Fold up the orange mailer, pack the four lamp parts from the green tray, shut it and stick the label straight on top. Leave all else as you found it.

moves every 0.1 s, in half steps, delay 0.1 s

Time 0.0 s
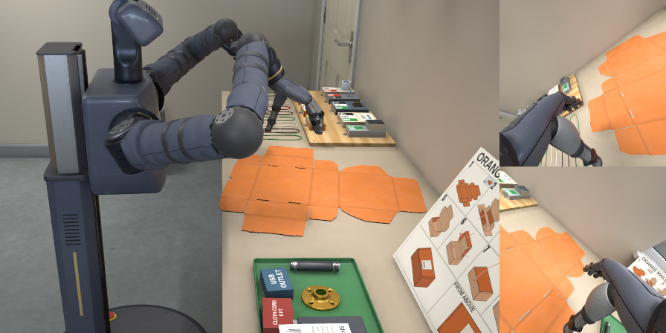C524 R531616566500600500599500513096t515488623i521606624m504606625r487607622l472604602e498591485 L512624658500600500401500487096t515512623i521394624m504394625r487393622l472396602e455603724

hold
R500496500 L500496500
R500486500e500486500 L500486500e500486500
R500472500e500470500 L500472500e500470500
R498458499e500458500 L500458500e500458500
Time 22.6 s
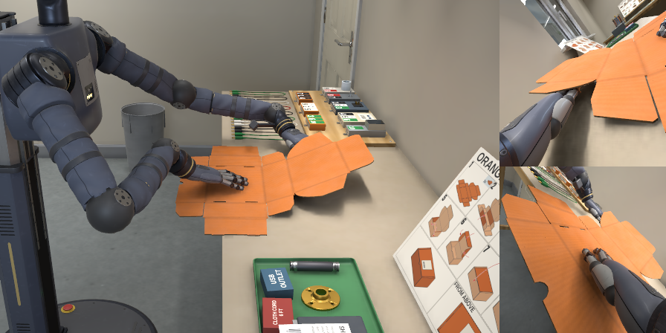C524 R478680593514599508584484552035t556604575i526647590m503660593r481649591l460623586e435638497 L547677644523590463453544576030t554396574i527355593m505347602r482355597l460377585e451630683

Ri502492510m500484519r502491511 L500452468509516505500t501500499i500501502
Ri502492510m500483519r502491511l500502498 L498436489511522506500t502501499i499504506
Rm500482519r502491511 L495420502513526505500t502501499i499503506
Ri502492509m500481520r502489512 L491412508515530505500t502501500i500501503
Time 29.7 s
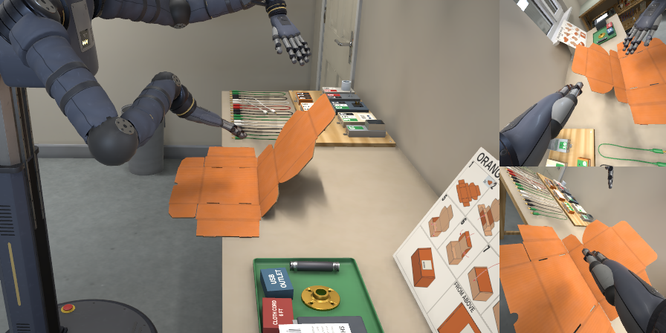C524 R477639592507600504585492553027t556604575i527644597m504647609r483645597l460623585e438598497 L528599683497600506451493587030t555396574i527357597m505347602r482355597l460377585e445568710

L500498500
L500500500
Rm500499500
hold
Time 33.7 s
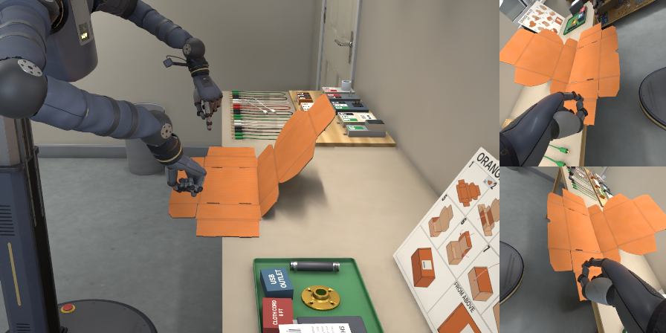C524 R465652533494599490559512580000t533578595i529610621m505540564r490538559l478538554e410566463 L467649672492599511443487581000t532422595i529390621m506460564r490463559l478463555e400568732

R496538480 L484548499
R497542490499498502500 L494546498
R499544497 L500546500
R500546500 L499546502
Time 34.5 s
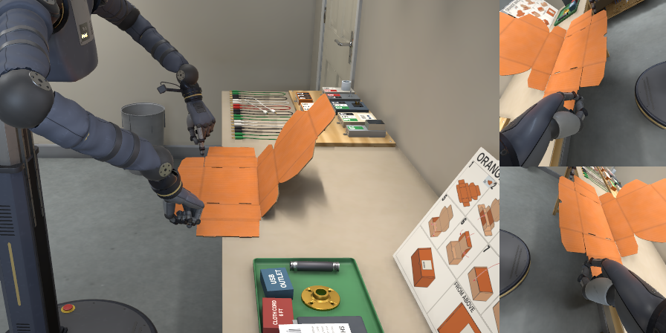C524 R465670527492599489555514582000t533578595i529610621m505540564r490538559l478538554e413572466 L463669672491599511443486581000t532422595i529390621m506460564r490463559l478463555e400579729

R525502500 L515502499
R528498499e519500506 L515500499
R528498499e519500506 L513500498
R520496498e511500504 L507490498
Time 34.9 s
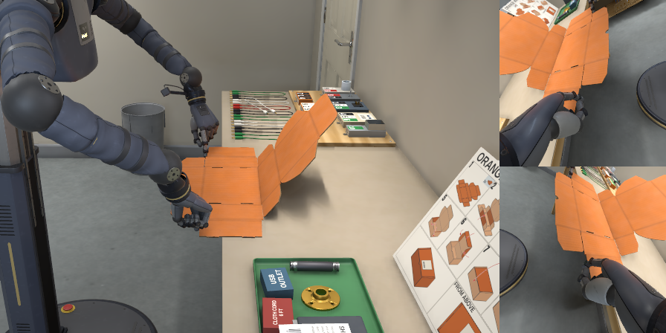C524 R469670527492599489555514582000t533578595i529609621m505540564r490538559l478538554e415573467 L465670672492599511442486581000t532422595i529390621m506460564r490463559l478463555e401580728

R509492499 L498476499
R501478498 L496452501
R496456499 L498428499
R498432499 L504420501
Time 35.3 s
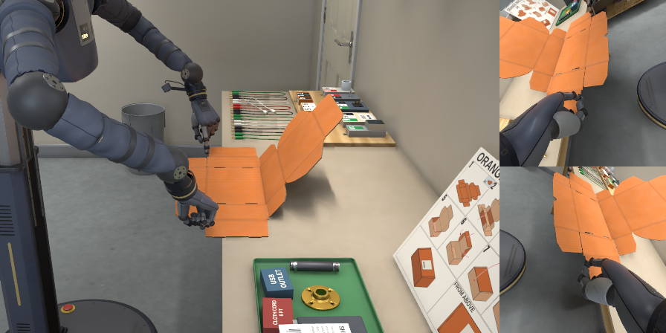C524 R472667527492599489555514582000t533578595i529609621m505540564r490538559l478538554e416570466 L466663672492599511442486581000t532422595i529390621m506460564r490463559l478463555e401575730

R503416499 L504426501
R506426500 L504448499
R504450501 L503476499
R502474501 L500492500
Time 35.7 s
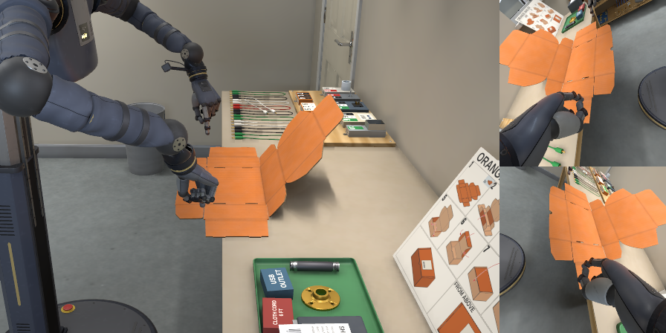C524 R472651527492599489556514582000t533578595i529609621m505540564r490538559l478538554e412564463 L467649672492599511442486581000t532422595i529390621m506460564r490463559l478463555e400569732

L500498500
hold
R500500500
hold
hold
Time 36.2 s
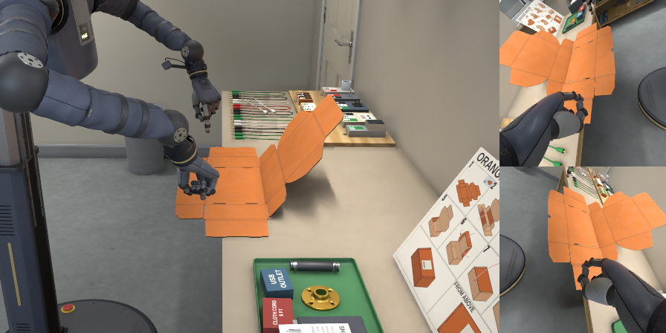C524 R472649527492599489555514582000t533578595i529609621m505540564r490538559l478538554e412564463 L467649672492599511442486581000t532422595i529390621m506460564r490463559l478463555e400569732

hold
L499500502
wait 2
R517496531493492502500 L489504488499484497500
R535492565486482504500 L476510477498468495500
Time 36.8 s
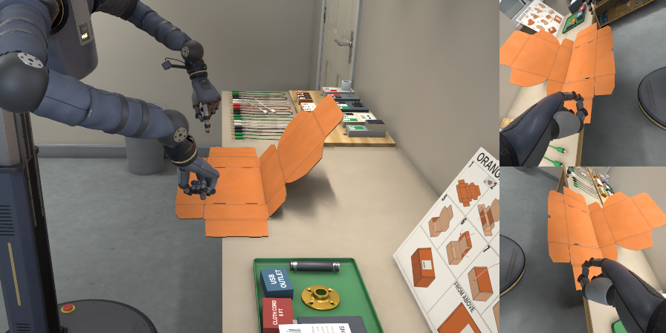C524 R473649529492599487554515583000t533578595i529609621m505540564r490538559l478538554e414565464 L466649671492599510439487578000t532422595i529390621m506460564r490463559l478463555e399569732

R548490588481478506500e601530552 L474514472498462495500
R553488597478476507500e615528571 L476512471496464494500
R554488601478474507500e615522584 L478512467496464494500
R552490600481474506500e607516594 L476512466496462494500
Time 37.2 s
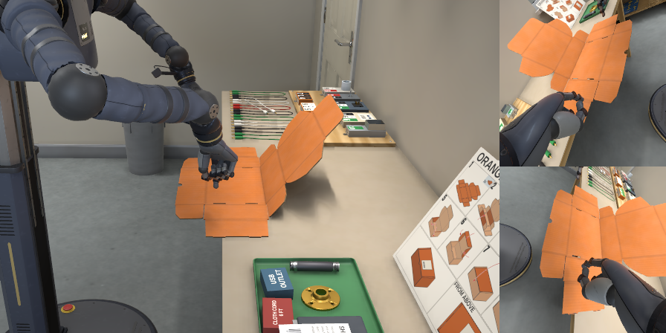C524 R483647546491596473539529587000t533578595i529609621m505540564r490538559l478538554e432570474 L461652665493600506422491561000t532422595i529390621m506460564r490463559l478463555e397569732

R550490600481474506500 L476512464496462492500
R548490599481474506500 L478512465496462492500
R548490599481474506500 L480512466496462494500
R545492596481476506500 L479512463496464494500
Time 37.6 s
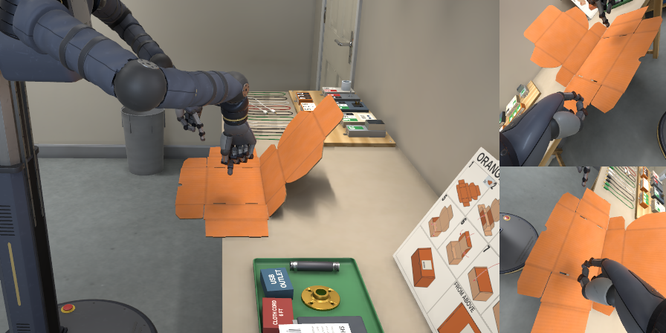C524 R495644569493589456518545588000t533578595i529609621m505540564r490538559l478538554e457573503 L455655657497600501406497534000t532422595i529390621m506460564r490463559l478463555e391581729

R540498581484480505500 L478516461498468489500e471566467
R529508563486482504500 L476520460496474482500
R519524538491488501500 L471526456495484473500
R509540522 L467532455495494466500
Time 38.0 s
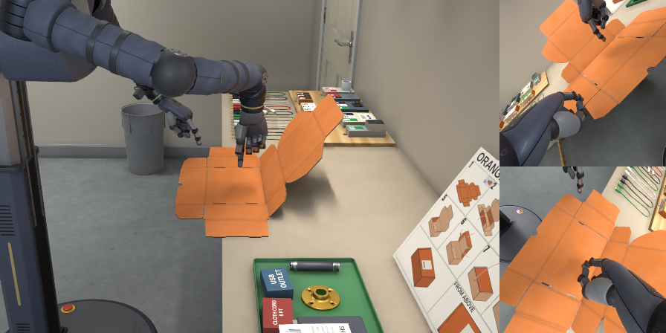C524 R502645583496584446505554584000t533578595i529609621m505540564r490538559l478538554e464573521 L452658649507600498402507516000t532422595i529390621m506460564r490463559l478463555e386591723

R504554508 L465536454496498463500
R502560501e494524517 L467536455496498463500
R501550498 L466536452496502463500
R501536498 L466534452494508462500e443526451
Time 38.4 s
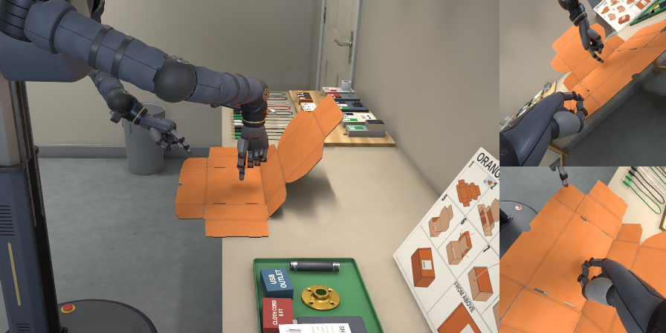C524 R503658584496584445505555584000t533578595i529609621m505540564r490538559l478538554e464579529 L444667638536593494408537513000t532422595i529390621m506460564r490463559l478463555e365604709

R499526496 L463536453493512464500e463522460
R499518496 L466536452495514466500e483524464
R500516494 L476538454495514471500
R500516494i499502500 L492540455493514477500
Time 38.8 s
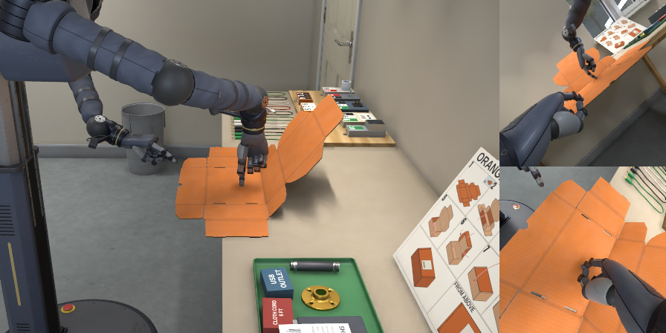C524 R503660585497585447505553585000t533578595i529607622m505540564r490538559l478538554e463580529 L437675627557581486421559519000t532422595i529390621m506460564r490463559l478463555e360609701

L511546457495512484500
Ri499504499 L524550462496510488500
Ri499506498 L536546468498506493500
Ri499507498 L543538474
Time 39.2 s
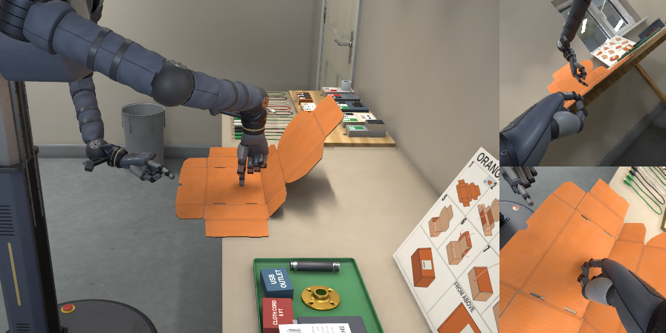C524 R503660585497585448505552585000t533578595i529606623m505540564r490538559l478538554e463580529 L440683619564574480429567522000t532422595i529390621m506460564r490463559l478463555e366615695

Ri500508497 L534526482
L520516490
L512506496
Ri499509497
